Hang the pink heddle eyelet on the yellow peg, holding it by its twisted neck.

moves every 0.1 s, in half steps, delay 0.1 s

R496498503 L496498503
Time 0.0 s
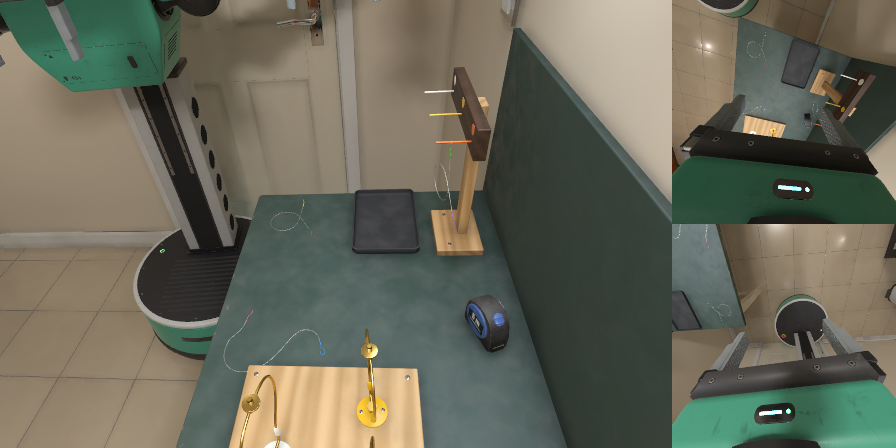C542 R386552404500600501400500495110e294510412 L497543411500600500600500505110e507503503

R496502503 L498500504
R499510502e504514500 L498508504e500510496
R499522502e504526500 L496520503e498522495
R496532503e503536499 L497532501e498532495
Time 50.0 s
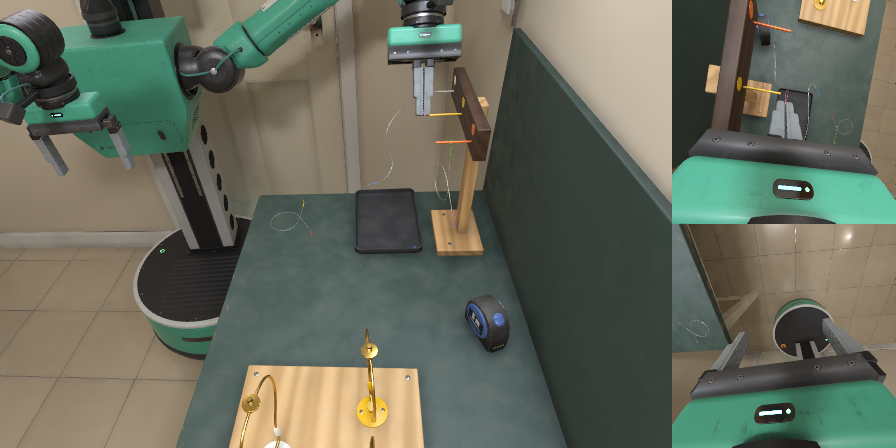C542 R386600404500600501400500495110e294558412 L530586405497587450400500505001e505547523

hold
hold
hold
hold
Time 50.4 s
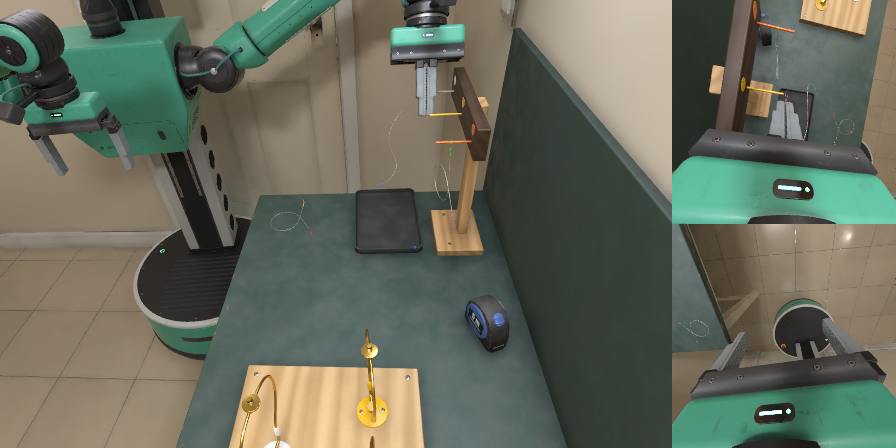C542 R386599404500600501400500495110e294558412 L531586405497587450400500505001e505547522

L499496502
L502498501
L504498502
L504498502
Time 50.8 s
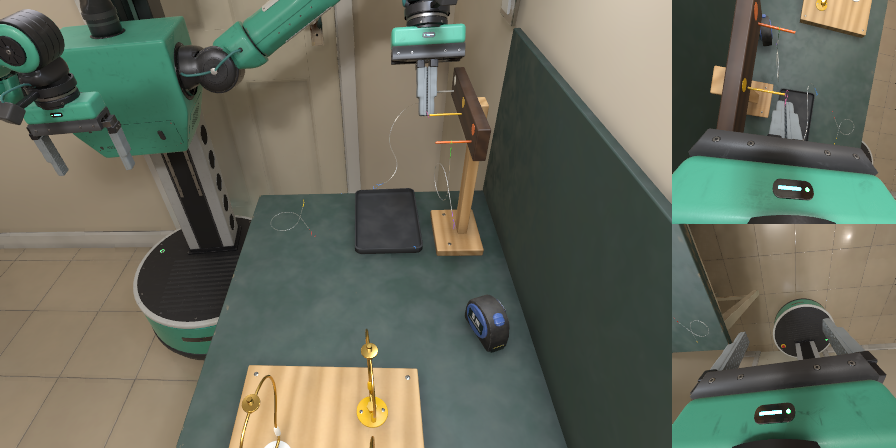C542 R386599404500600501400500495110e294558412 L531586405497587450400500505001e505547522

L504498502
L504498502
hold
L499496502
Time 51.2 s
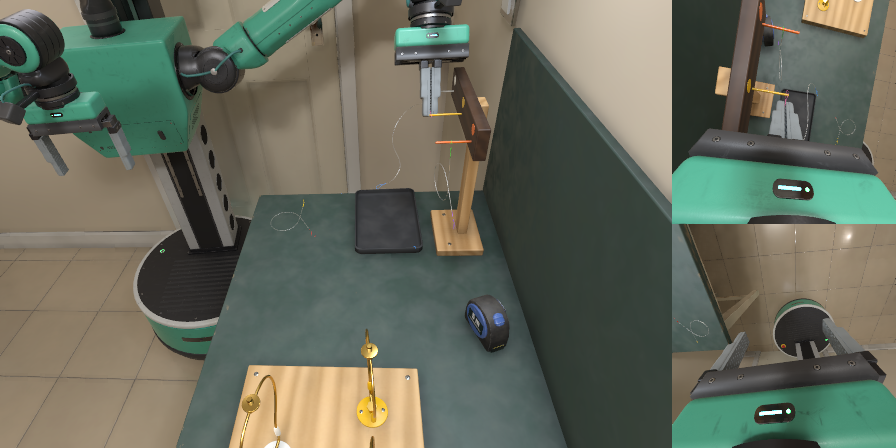C542 R386599404500600501400500495110e294558412 L533586405497587450400500505001e505548522

hold
hold
hold
L503496504504500497500
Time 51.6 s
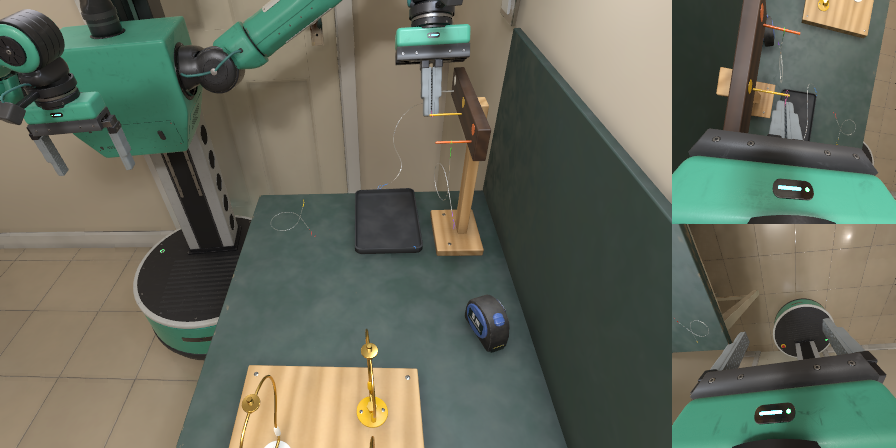C542 R386599404500600501400500495110e294558412 L533586405497587450400500505001e506548521

L510496503508500493500
L512496504509500487500
L510496503508500479500
L510494503507500477500
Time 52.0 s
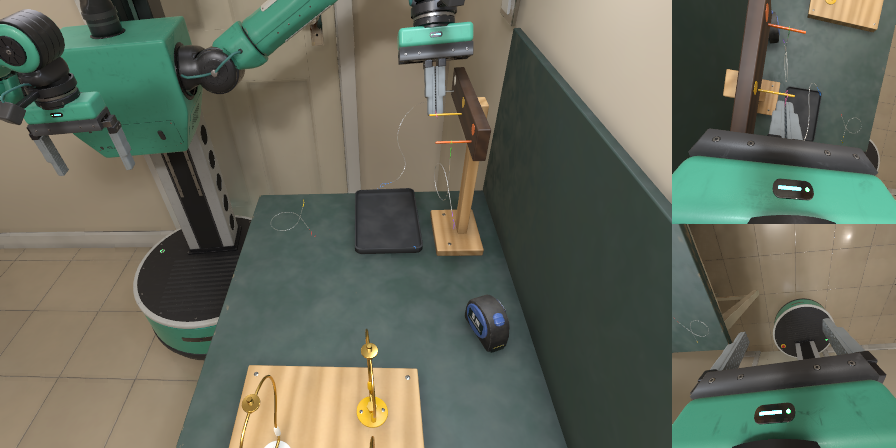C542 R386600404500600501400500495110e294558412 L535586405504589455400507505001e503543519

L509496504507498477500
L509496504507496477500
L507496504507494477500
L505496503507490477500
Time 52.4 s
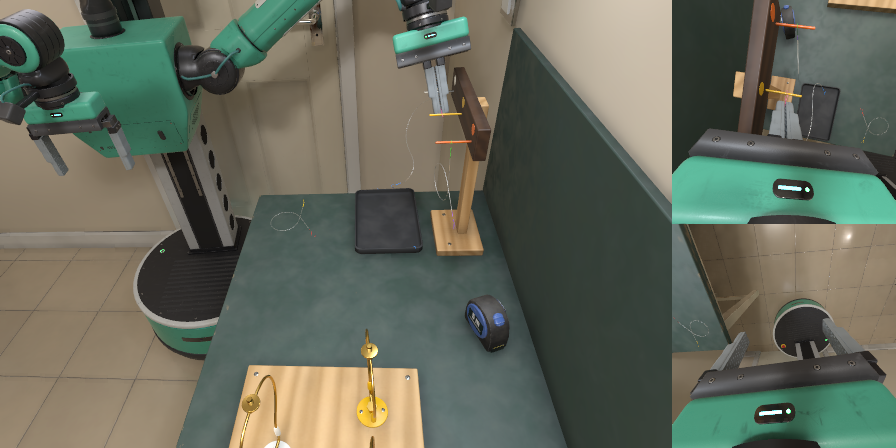C542 R386599404500600501400500495110e294558412 L537585405519590460403522505001e500538517

L505496503504490478500
L505496503503492477500
L503496504502492479500e481476488
L498496504503492481500e489488490
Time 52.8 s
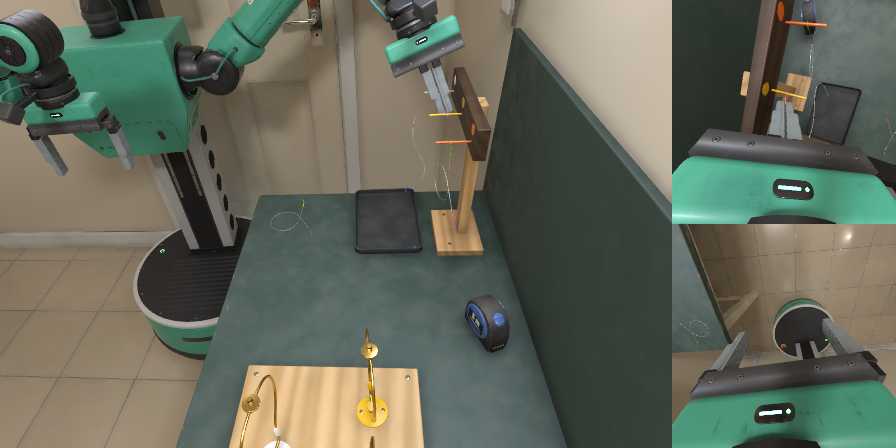C542 R386599404500600501400500495110e294557412 L539585405539586466409541499001e493529515

L498496504501494485500
L498498504501496489500e501502494
L498496504501496494500e511510496
hold
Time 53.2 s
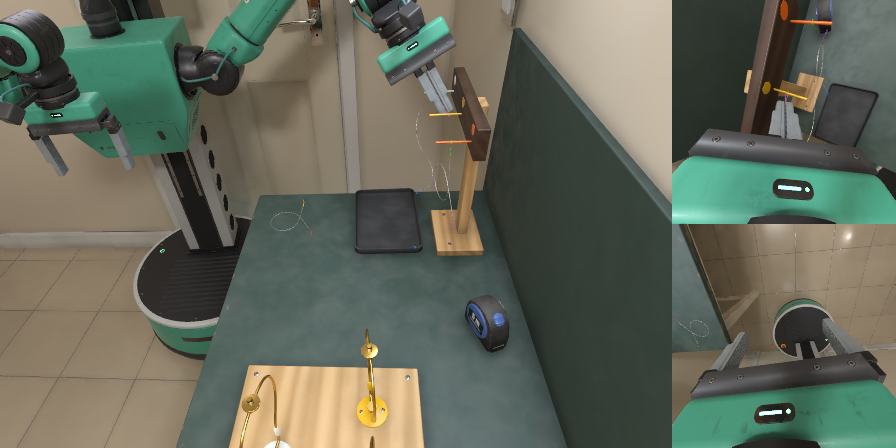C542 R386599404500600501400500495110e294558412 L539585405549582469414550496001e492529514

Le513514497
hold
hold
L497496501
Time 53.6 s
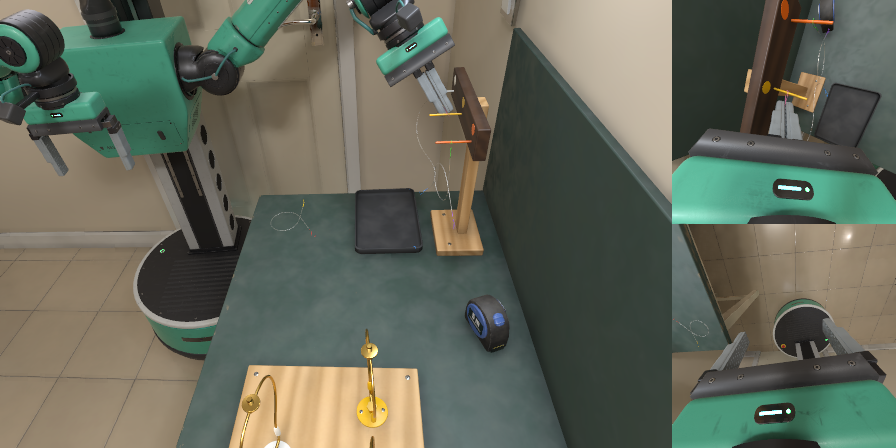C542 R386600404500600501400500495110e294558412 L539585405549581469414550495001e494530515

hold
hold
hold
hold
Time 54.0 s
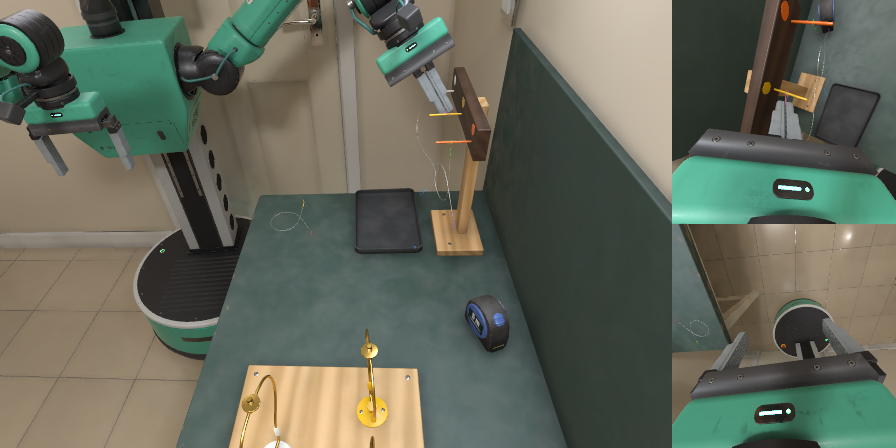C542 R386599404500600501400500495110e294558412 L539585405549581469414550495001e494530514

hold
hold
L496496503501502494500
L498496504502502487500
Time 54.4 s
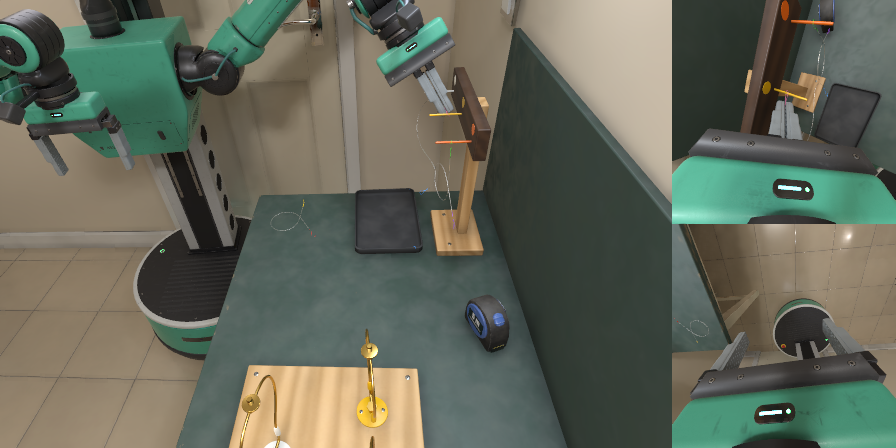C542 R386599404500600501400500495110e294558412 L539585405549581469414550495001e494530514

L499496502502502483500
L499496502502504479500e498498495
L499498502503504477500e510510498
L501496503504502479500
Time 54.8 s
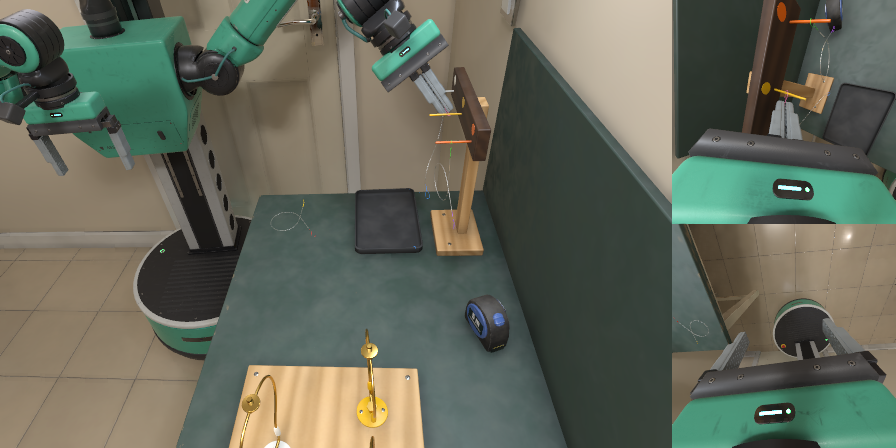C542 R386599404500600501400500495110e294558412 L539584405558575469421561498001e492528514

L501496503502502483500e499500493
L497496501501502485497e506508496
L499496502501502489500e511512496
Le513512497
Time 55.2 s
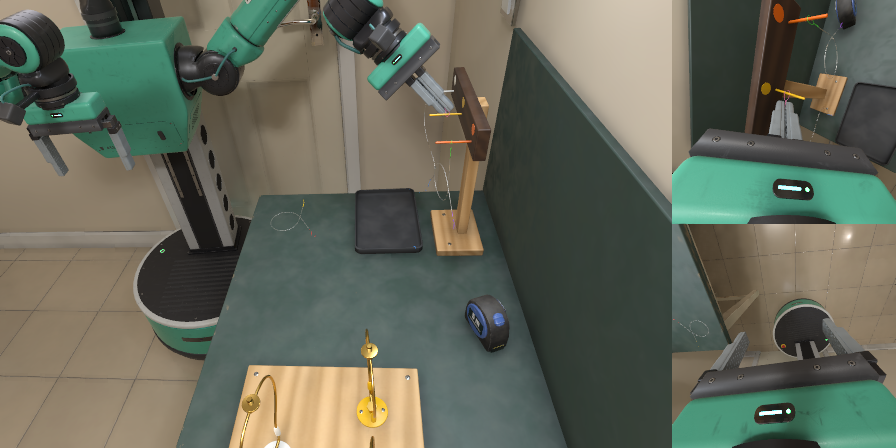C542 R386599404500600501400500495110e294558412 L540584405568566469431572501001e493530514

L498496504501500498508
hold
L497496501501500498490
hold
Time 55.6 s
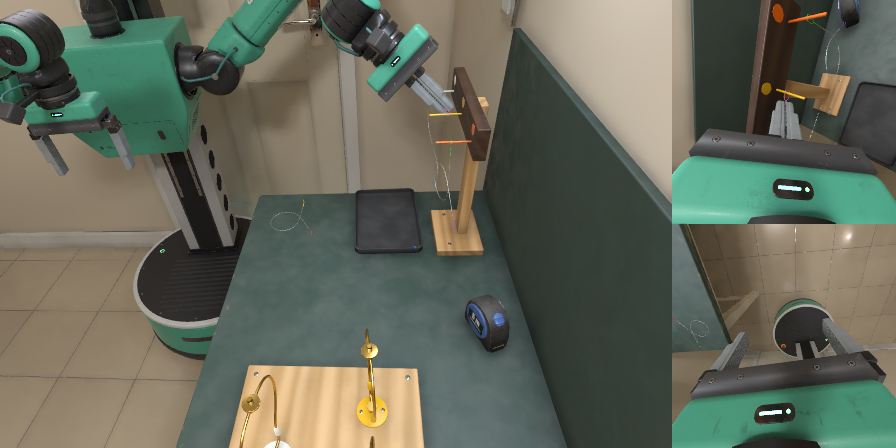C542 R386599404500600501400500495110e294558412 L540584405569566470432573502001e494530514

hold
hold
L496498503
hold
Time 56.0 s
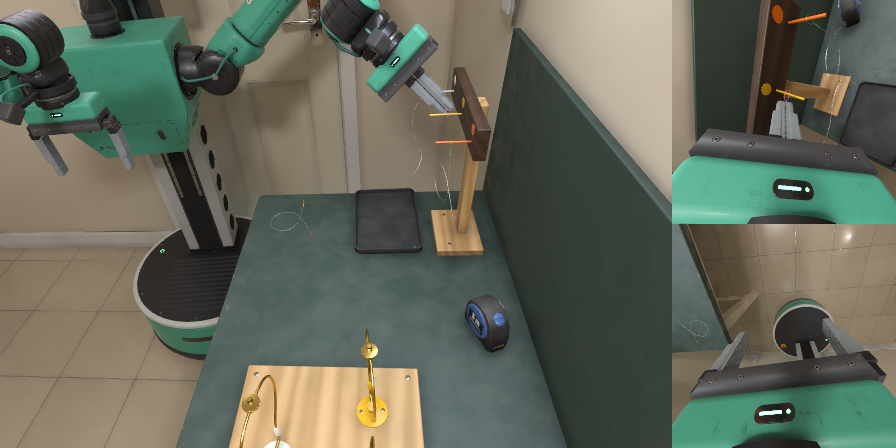C542 R386600404500600501400500495110e294558412 L540584405569565470432573502000e494530514

hold
hold
hold
hold
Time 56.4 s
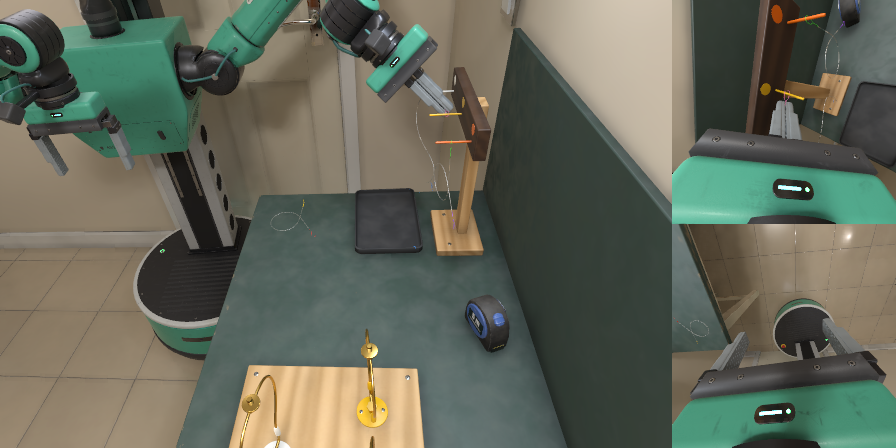C542 R386599404500600501400500495110e294558412 L540584405569565470432573502000e494530514

hold
hold
hold
hold
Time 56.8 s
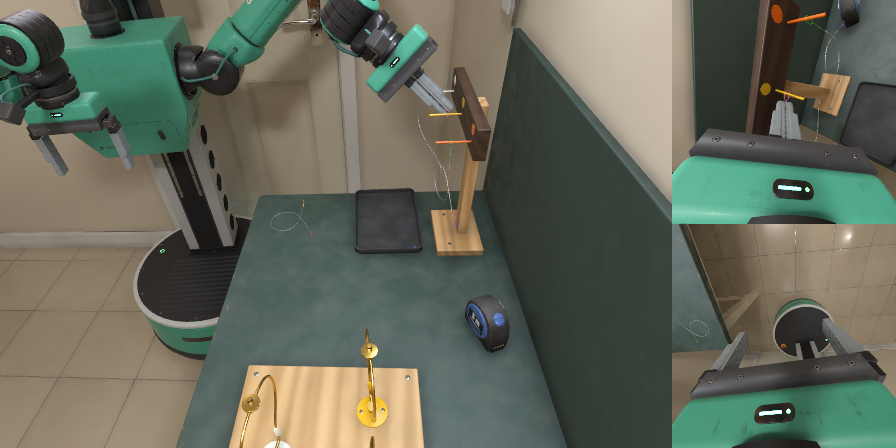C542 R386599404500600501400500495110e294558412 L540584405569565470432573502000e494530514

hold
hold
hold
hold
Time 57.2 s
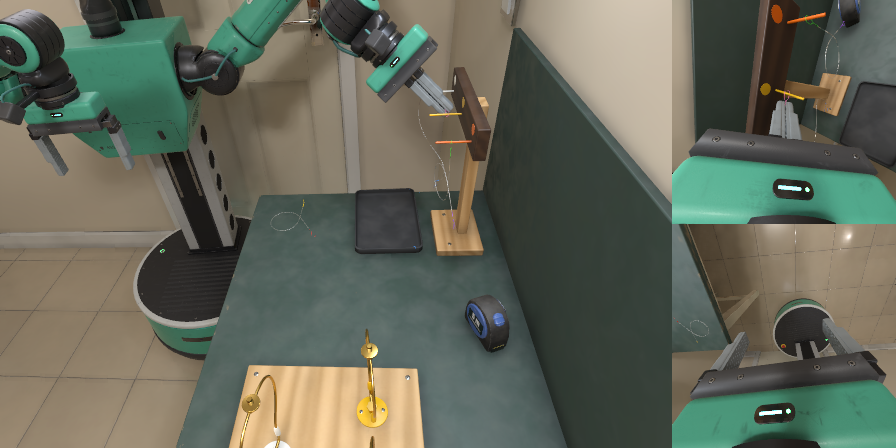C542 R386599404500600501400500495110e294558412 L540584405569565470432573502000e494530514

hold
hold
hold
hold
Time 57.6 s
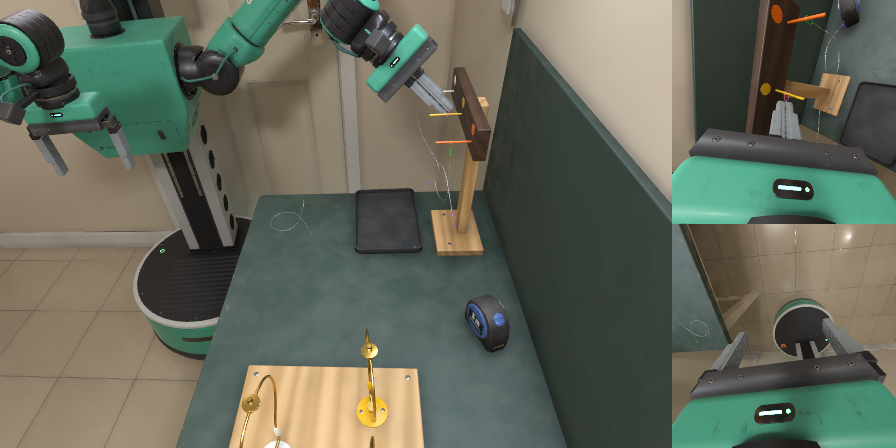C542 R386599404500600501400500495110e294558412 L540584405569565470432573502000e494530514

hold
hold
hold
hold
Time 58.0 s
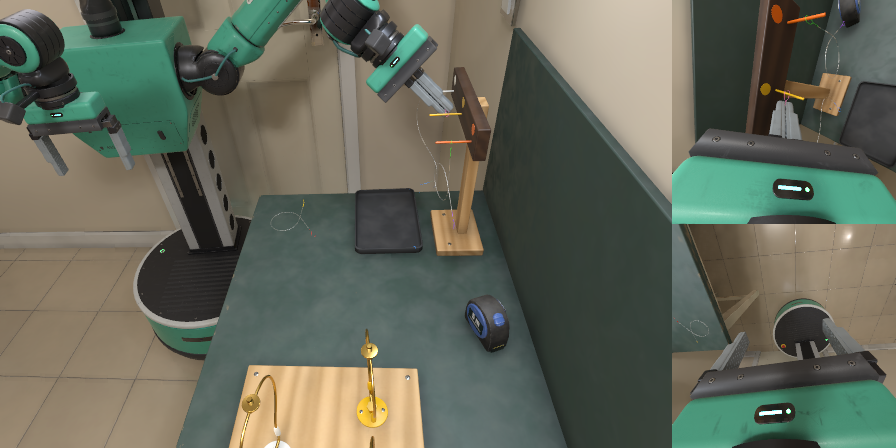C542 R386599404500600501400500495110e294558412 L540584405569565470432573502000e494530514

hold
hold
hold
hold
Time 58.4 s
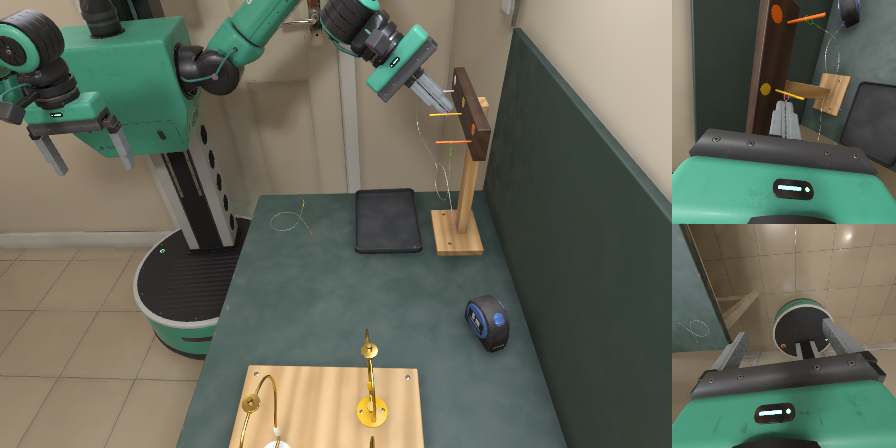C542 R386599404500600501400500495110e294558412 L540584405569565470432573502000e494530514

hold
hold
hold
hold
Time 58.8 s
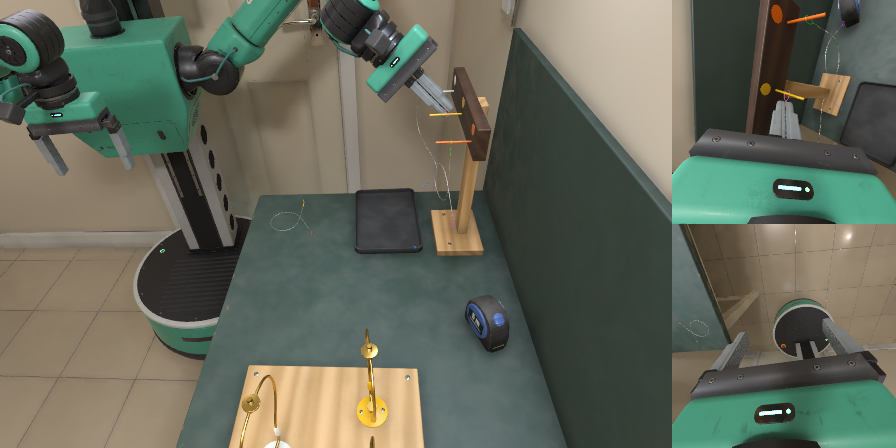C542 R386599404500600501400500495110e294558412 L540584405569565470432573502000e494530514

hold
hold
hold
hold
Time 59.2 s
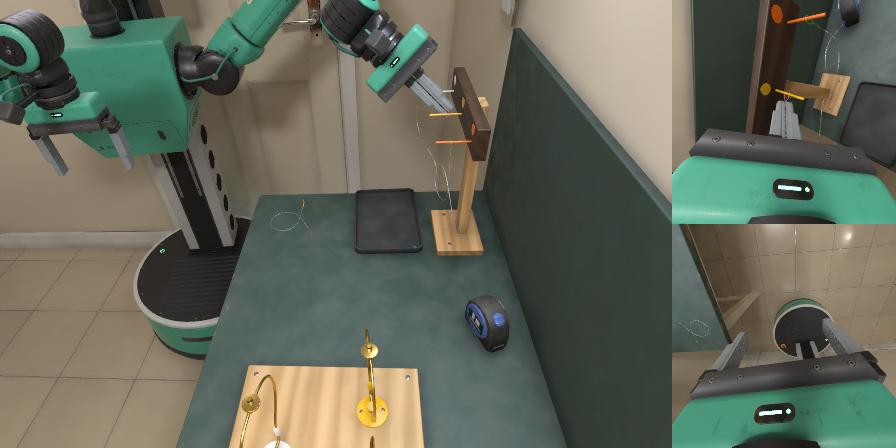C542 R386599404500600501400500495110e294558412 L540584405569565470432573502000e494530514

hold
hold
hold
hold
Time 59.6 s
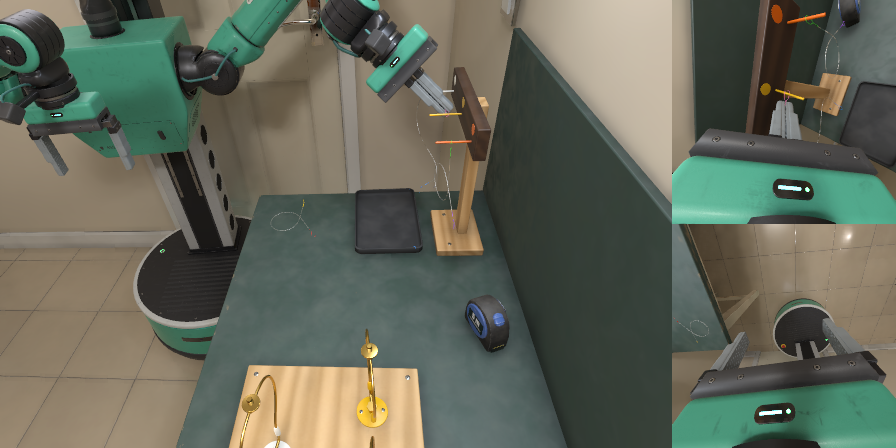C542 R386599404500600501400500495110e294558412 L540584405569565470432573502000e494530514

hold
hold
hold
hold
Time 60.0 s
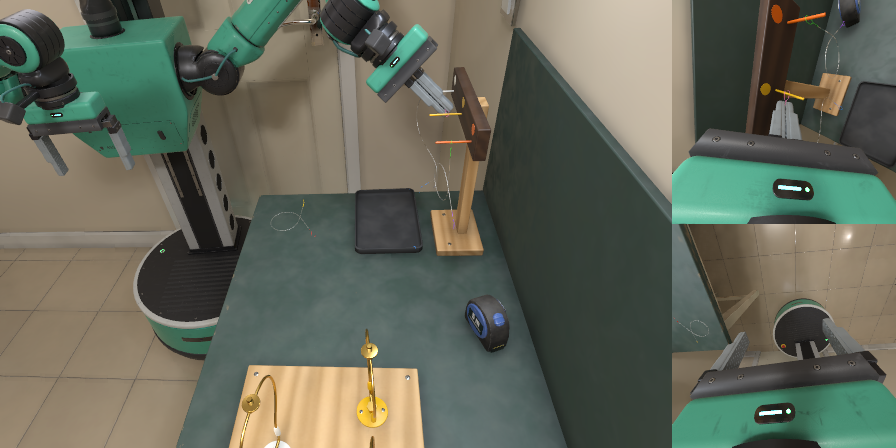C542 R386599404500600501400500495110e294558412 L540584405569565470432573502000e494530514

L498496504499502493500
L499496502500502487500
L499496502501502480500
L499496502499504475500e507508495
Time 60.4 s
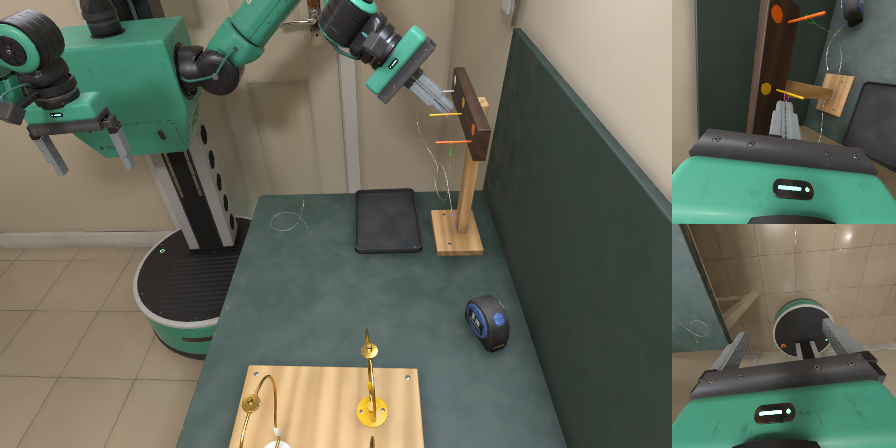C542 R386599404500600501400500495110e294558412 L540584405572562469436577502000e493529514

L499496502497504474500e521526502
L501498503495502475500
L501498503492502476500
L496496503492502476500
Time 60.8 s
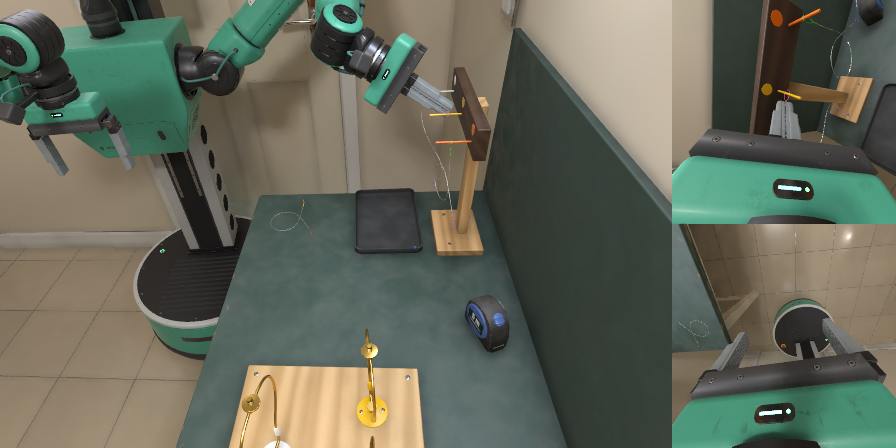C542 R386600404500600501400500495110e294558412 L540584405582546466451587502000e495532514

L496496503492502480500
L499498502492500485500
L499498502494500490500
L497498501496500494500
